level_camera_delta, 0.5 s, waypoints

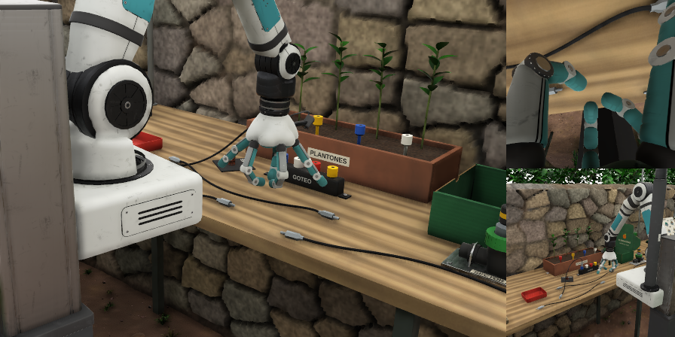R 48 410 1105, -2 100 2, -26 1 -97, 26, tips 0 -21 133, 105 -34 136, 12 17 132, -12 17 133, -112 -37 129. Base. Camera 476, 1 33 95, 100 -4 0

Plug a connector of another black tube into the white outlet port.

R495513493498521498501t500500500i504498496m501500501r500501500l500500500
